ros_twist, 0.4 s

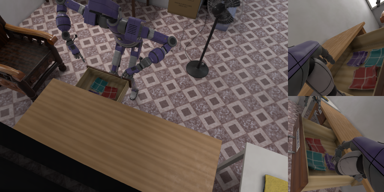R 326 -260 871, 14 22 -97, 52 82 26, 0, tips 33 78 94, 29 110 121, 6 41 64, -10 38 59. L 340 210 861, 30 -29 -91, -65 63 -42, 57, tips 15 3 125, 15 -95 125, 6 -43 74, -10 -40 66. Base. Camera 1195 712 2184, -48 -19 -86, -39 92 1

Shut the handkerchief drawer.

right_twist: {linear: {x: 0.000, y: 0.000, z: 0.000}, angular: {x: 0.00, y: 0.00, z: 0.00}}
right_gripper: {position: 0.000}
right_thumb: {thumb_x: 0.000, thumb_y: 0.000, thumb_z: 0.000}
right_index: {index_x: 0.000, index_y: 0.000, index_z: 0.000}
right_middle: {middle_x: 0.000, middle_y: 0.000, middle_z: 0.000}
right_ring: {ring_x: 0.000, ring_y: 0.000, ring_z: 0.000}
left_twist: {linear: {x: -0.117, y: -0.057, z: -0.017}, angular: {x: -0.22, y: -0.22, z: 0.04}}
left_gripper: {position: 0.049}
left_thumb: {thumb_x: 0.000, thumb_y: -0.010, thumb_z: 0.000}
left_index: {index_x: 0.000, index_y: 0.018, index_z: 0.000}
left_middle: {middle_x: 0.000, middle_y: 0.000, middle_z: 0.000}
left_ring: {ring_x: 0.000, ring_y: 0.000, ring_z: 0.000}
cmd_vel: {linear: {x: 0.000, y: 0.000}, angular: {z: 0.000}}
